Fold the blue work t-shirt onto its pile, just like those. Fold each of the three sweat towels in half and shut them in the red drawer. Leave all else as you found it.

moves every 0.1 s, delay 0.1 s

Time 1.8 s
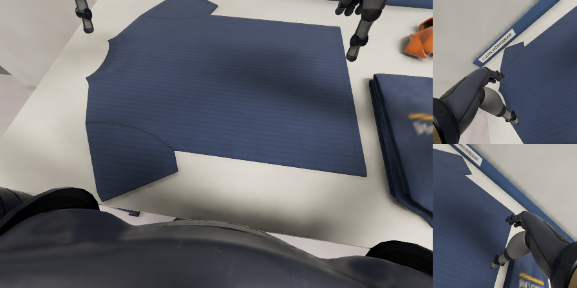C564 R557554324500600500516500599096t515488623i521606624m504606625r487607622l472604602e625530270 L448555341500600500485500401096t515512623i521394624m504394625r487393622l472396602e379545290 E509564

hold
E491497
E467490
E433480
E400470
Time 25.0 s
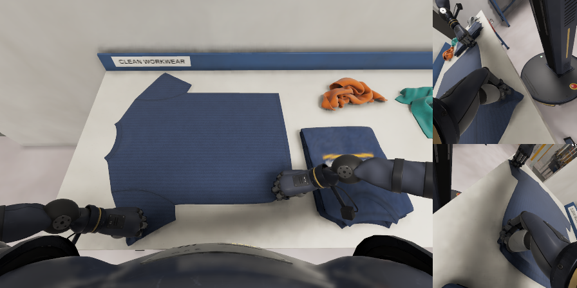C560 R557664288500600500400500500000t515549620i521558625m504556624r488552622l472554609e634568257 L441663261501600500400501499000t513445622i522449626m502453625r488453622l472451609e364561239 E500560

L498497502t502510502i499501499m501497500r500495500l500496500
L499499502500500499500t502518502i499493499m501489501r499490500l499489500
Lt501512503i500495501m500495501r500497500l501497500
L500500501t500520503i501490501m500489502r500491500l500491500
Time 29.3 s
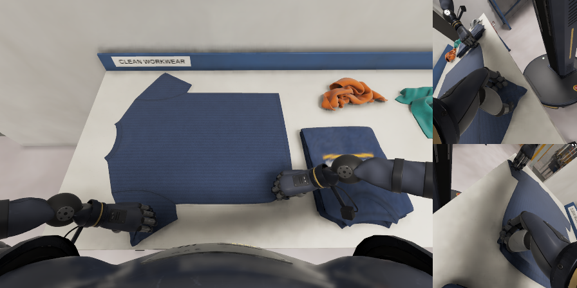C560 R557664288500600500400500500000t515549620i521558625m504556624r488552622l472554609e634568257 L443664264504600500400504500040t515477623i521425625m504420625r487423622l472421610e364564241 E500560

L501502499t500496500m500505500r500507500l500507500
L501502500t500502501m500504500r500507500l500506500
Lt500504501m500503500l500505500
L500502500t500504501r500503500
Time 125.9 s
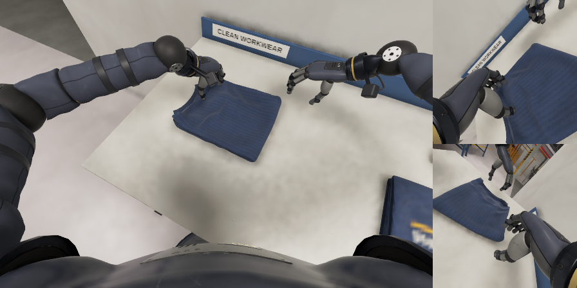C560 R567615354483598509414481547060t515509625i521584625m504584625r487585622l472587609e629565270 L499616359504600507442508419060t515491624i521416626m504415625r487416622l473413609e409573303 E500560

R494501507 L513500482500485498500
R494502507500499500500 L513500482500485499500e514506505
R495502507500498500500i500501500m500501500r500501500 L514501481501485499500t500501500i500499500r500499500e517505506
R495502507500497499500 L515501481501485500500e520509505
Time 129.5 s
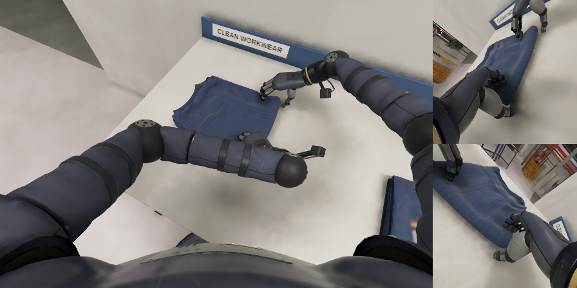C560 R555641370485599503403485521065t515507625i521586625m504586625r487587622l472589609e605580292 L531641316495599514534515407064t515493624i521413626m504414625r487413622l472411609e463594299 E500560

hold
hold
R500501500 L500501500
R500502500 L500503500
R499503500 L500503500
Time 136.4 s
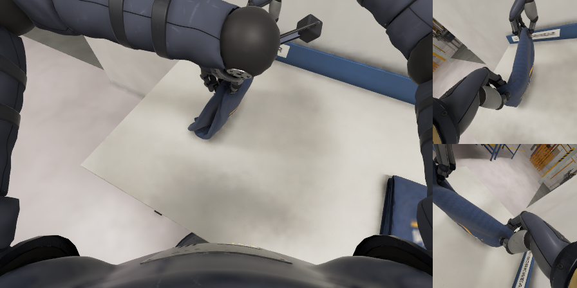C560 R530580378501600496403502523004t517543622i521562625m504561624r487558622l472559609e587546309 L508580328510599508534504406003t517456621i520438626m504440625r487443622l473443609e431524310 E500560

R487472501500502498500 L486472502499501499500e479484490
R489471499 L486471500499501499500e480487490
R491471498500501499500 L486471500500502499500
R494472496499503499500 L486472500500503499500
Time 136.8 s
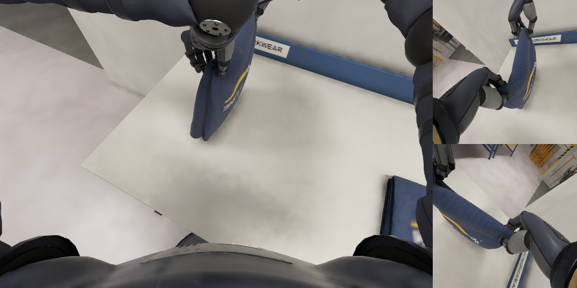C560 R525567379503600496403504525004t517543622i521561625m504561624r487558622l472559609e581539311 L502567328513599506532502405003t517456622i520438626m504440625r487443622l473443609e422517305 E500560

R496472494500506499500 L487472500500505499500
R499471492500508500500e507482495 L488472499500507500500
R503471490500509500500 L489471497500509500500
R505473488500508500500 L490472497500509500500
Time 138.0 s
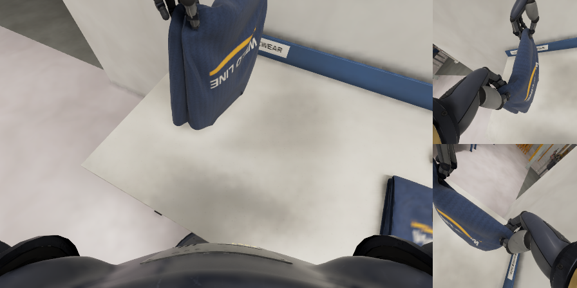C560 R526545371503600495411505544004t517543622i521561625m504561624r487558622l472559609e588528306 L492545327515599503512501401003t517456622i520438626m504440625r487443622l473443609e408513297 E500560

hold
R499499500
R499500499
R499500499
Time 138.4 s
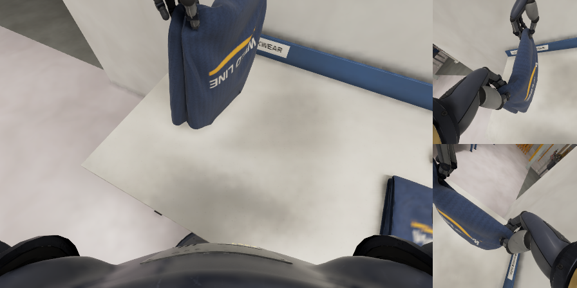C560 R525545371503600495411505544004t517543622i521561625m504561624r487558622l472559609e588528306 L492545327515599503512501401003t517456622i520438626m504440625r487443622l473443609e409513297 E500560

hold
R500499500
hold
hold
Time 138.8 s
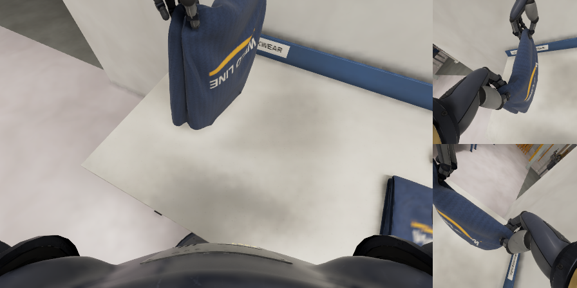C560 R525545371503600495411505544004t517543622i521561625m504561624r487558622l472559609e588528306 L492545327515599503512501401003t517456622i520438626m504440625r487443622l473443609e409513297 E500560

hold
hold
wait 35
L499500499
R500500497500502500500 L498500499500502500500
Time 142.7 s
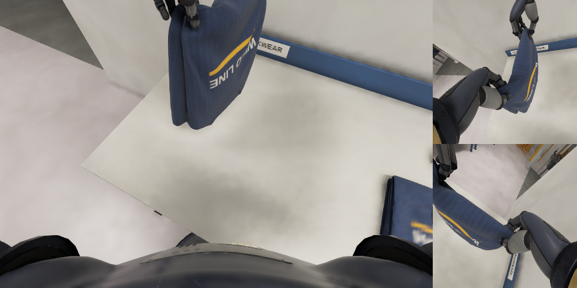C560 R525545371503600495411505544004t517543622i521561625m504561624r487558622l472559609e588528306 L492545327515599503512501401003t517456622i520438626m504440625r487443622l473443609e408513297 E500560

R501499493500504500500 L497499500500504500500
R501499488500507500500 L495499500500506500500
R502498484500509500500 L494499499500509500500
R502498481500510500500e519496489 L493498498500511500500
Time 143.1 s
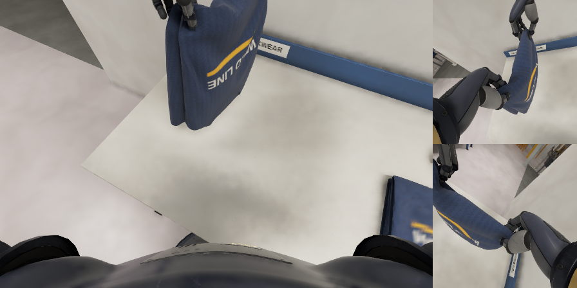C560 R526545368503600495413505550004t517543622i521561625m504561624r487558622l472559609e591528305 L491545327515599502507501400002t517456622i520438626m504440625r487443622l473443609e406515297 E500560

R502498480500511500500e519494488 L492498499500511500500
R501498480500512500500 L492498499500511500500l500501500
R502499480500512500500 L492498500500512500500
R502499481500512500500 L492499500500512500500
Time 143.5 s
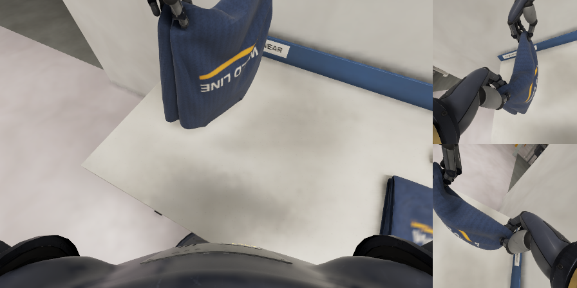C560 R526544360502600495423505563004t516542622i521561625m504561624r487558622l472559609e599526300 L487544326515599500490501401002t518456622i520438626m504440625r487443622l473443609e400519295 E500560

R502498480499511501500 L492499500500512500500e486507492
R502498480499511500500 L492499499500512500500
R502498480500512500500r500498499 L492498499500511500500
R502499480500512500500 L492498500500511500500
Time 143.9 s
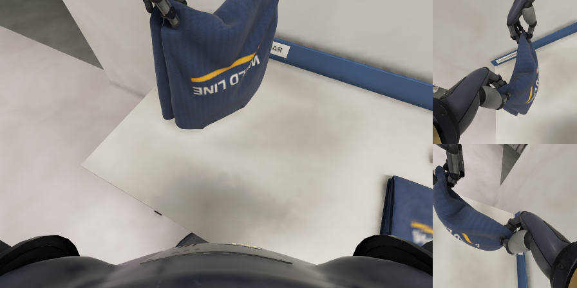C560 R527544350500600494437505578004t516542622i521561625m504561624r487558622l472559609e606524294 L484544326514599497470501405002t518456621i520438626m504441625r487444622l473444609e393523291 E500560

R502499480500511500500 L492499500500512500500
R502499480499511500500 L492499500500512500500
R502498480499512500500e505490491 L492499499500511500500
R502498480500512500500e505489490 L492498499500511500500
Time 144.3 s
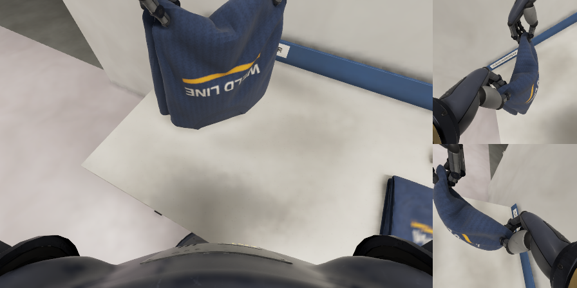C560 R528543342499600494450504586004t516542622i521561625m504561624r487557622l472559609e609522291 L480543326514599495455501411002t518456621i520438626m504441625r487444622l473444609e390526289 E500560

R502498480500511500500 L492498499500512500500
R502498480500511499500 L492499500500512500500
R502498481500512499500 L492499500500511500500
R501499482500511500500 L492499500500511500500
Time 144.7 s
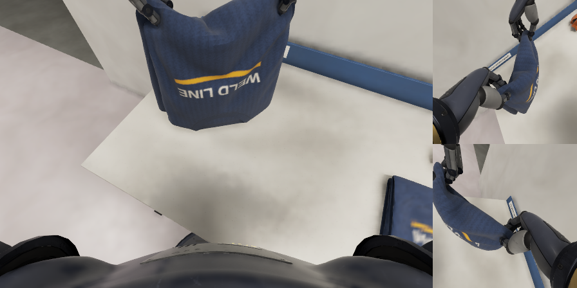C560 R529543334498600495466504594004t516542622i521561625m504561625r487557622l472559609e611518288 L477543326512599492440501420002t518456621i520438626m504441625r487444622l473444609e387530288 E500560

R501499483499510500500 L493499499500510500500
R501498487499507500500 L495498500500507500500
R501499491500504500500 L497499500500505500500
R501500496500502500500
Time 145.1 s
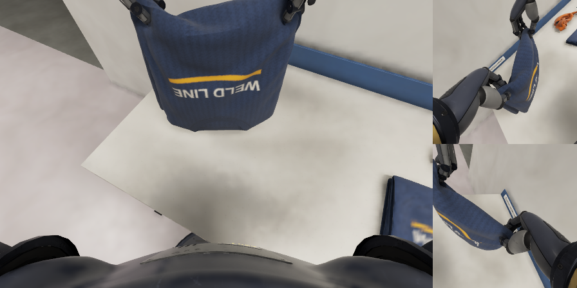C560 R529542326497600495481505598004t515542622i521561625m504561625r487557622l472559609e611515285 L474542326511599491429502430002t518456621i520438626m504441625r487444622l473444609e385533287 E500560

hold
hold
hold
B500500502
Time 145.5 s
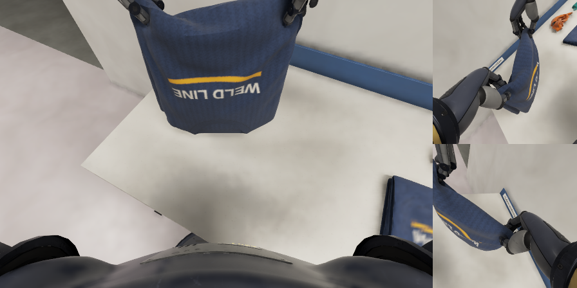C560 R529542326497600495482505598004t515542622i521561625m504561625r487557622l472559609e611515285 L474542326511599491428502431002t518456621i520438626m504441625r487444622l473444609e385533287 E500560

B498500509
B496500519
B495500529
R498499498 L497499498r501502500 B493500538
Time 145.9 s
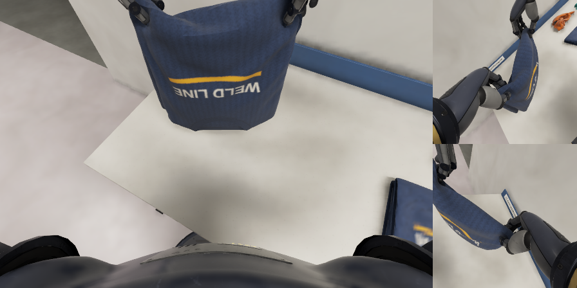C560 R529542326497600495482505598004t515542622i521561625m504561625r487557622l472559609e610515286 L474542326511599490428501431002t518456621i520438626m504441625r487444622l473444609e384533285 E500560

R498499499 B491500548
B490499556
R499499499 B489499563
B487499568
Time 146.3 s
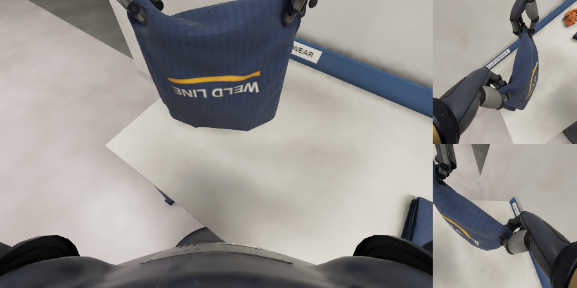C560 R529542326497600495482505598004t516542622i521561625m504561625r487557622l472559609e609515287 L473542326511599490428502431002t518456622i520438626m504441625r488444622l473444609e383533283 E500560

B486499572
Rt502520491 B486499576
B486499578
B485499579
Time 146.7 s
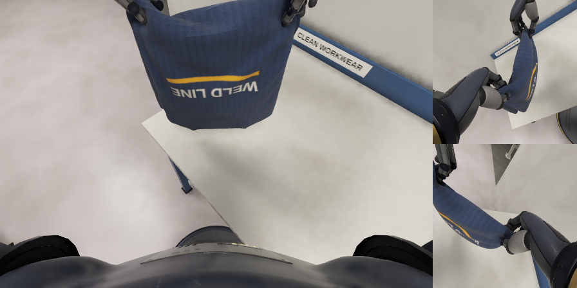C560 R529542326497600495482505598004t516542622i521561625m504561625r487557622l472559609e609515288 L473542326511599491428502431002t518456622i520438626m504441625r488444622l473444609e383533282 E500560

Rm500494498l501499500 B485499579
R500499499 B485499577
B486499574
Ri499484494 L500500499 B487499569
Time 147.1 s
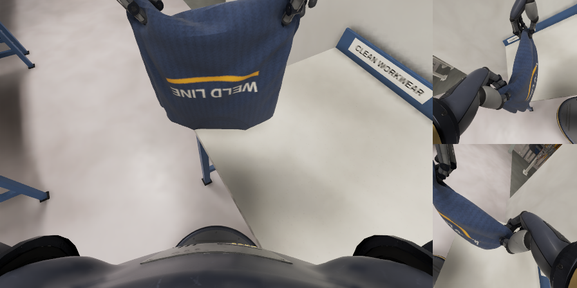C560 R529542326497600495482505598004t517543622i521561625m504561625r487557622l473558609e609515288 L473542326511599490428502431002t518456622i520438626m504441625r488444622l473444609e383533283 E500560

B488499564
B490499557
L501499500 B491499549
R502500500 B492499540
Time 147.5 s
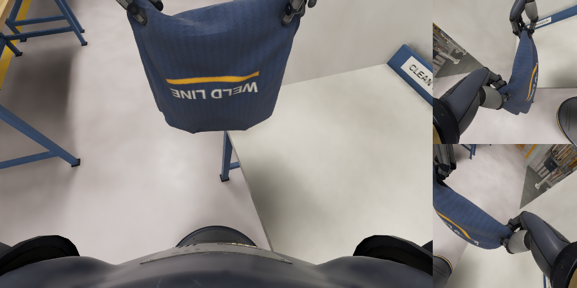C560 R529542326497600495482505598004t517543622i520561625m504561625r487557622l473558609e610515287 L473542326511599491428502431002t518456622i520438626m504441625r488444622l473444609e384533284 E500560

B494500531
B496500521
L502500501 B498500511
R502500500 B497500504
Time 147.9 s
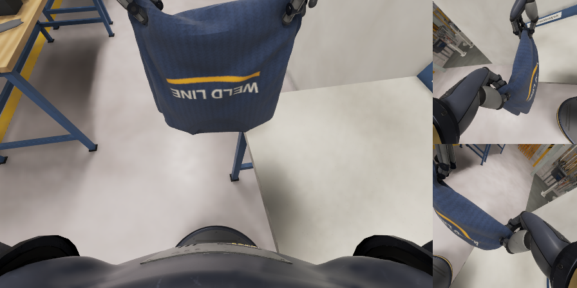C560 R529542326497600495482505598004t517543622i520561625m504561625r487557622l473558609e611515286 L473542326511599491428502431002t518456622i520438626m504441625r488444622l473444609e385533287 E500560

B490500500
B479500499
L500498495 B468500499
B458500499
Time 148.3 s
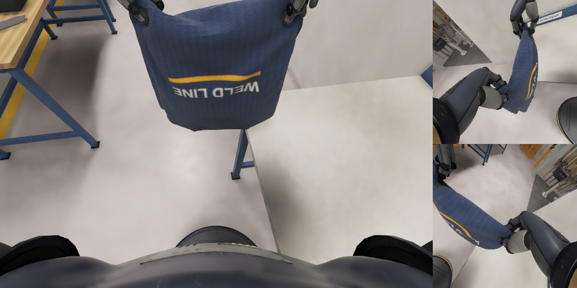C561 R529543325497600494482505598004t517543622i520561625m504561625r487557622l473558609e611515283 L474543325511599490428501431002t518456622i520438626m504441625r488444622l473444609e385533285 E500560

B449500499
B443500499
B438500499
B435500499
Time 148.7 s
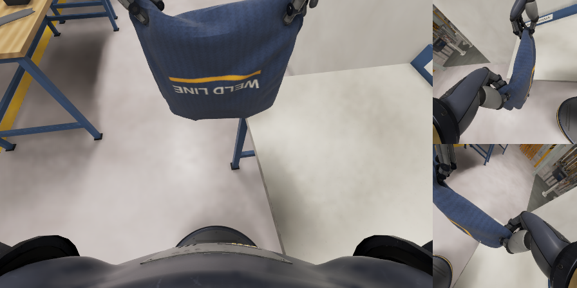C560 R529542325497600495482505598004t517543622i520561625m504561625r487557622l473558609e611515281 L474542326511599490428502431002t518456622i520438626m504441625r488444622l473444609e385533283 E500560

B434500499
B436500500
B439500500
B444500500
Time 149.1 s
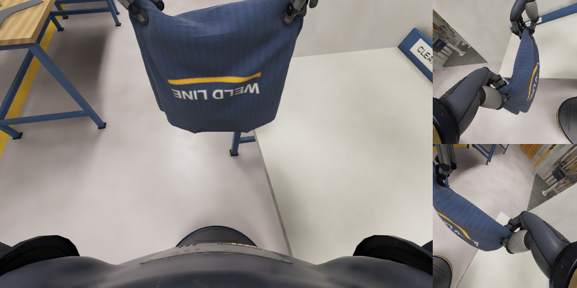C560 R529542326497600495482505598004t517543622i520561625m504561625r487557622l473558609e611515283 L474542326511599491428502431002t518456622i520438626m504441625r488444622l473444609e385533284 E500560

B451500500
B460500500
B470500500
B480500500
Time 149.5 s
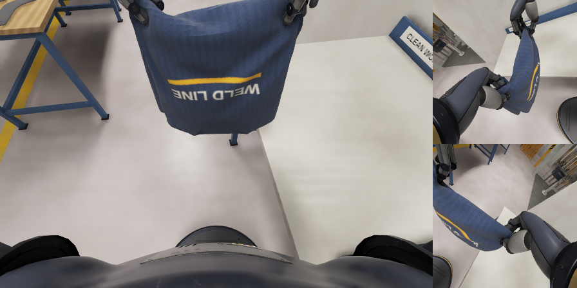C560 R529542326497600495482504598004t517543622i520561625m504561625r487557622l473558609e611515285 L474542326511599491428502431002t518456622i520438626m504441625r488444622l473444609e385533287 E500560

hold
B498500497
B500500491
B499500483
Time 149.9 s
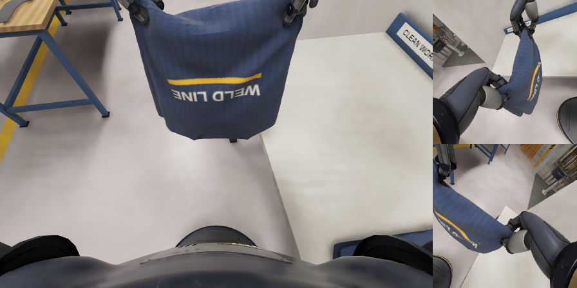C560 R529542325497600495482505598003t517543622i520561625m504561625r487557622l473558609e612515284 L474542326511599491428502431002t518456622i520438626m504441625r488444622l473444609e386533287 E500560

B498500475
B497500468
L502499499 B496500462
R501500501 B495500455
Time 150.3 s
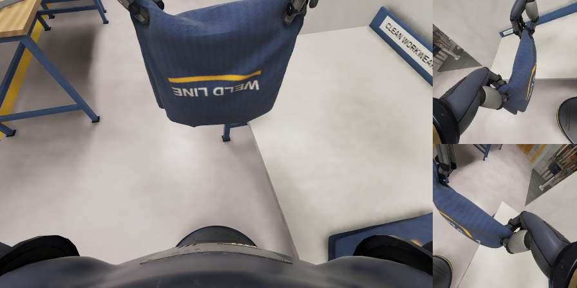C560 R529542325497600495482505598004t517543622i520561625m504561625r487557622l473558609e611515285 L474542326511599491428502431002t518456622i520438626m504441625r488444622l473444609e385533287 E500560

R501500500 B495500449
R501500499500501500500 B495500443
L501499499 B494500438
R501499499 B493500433
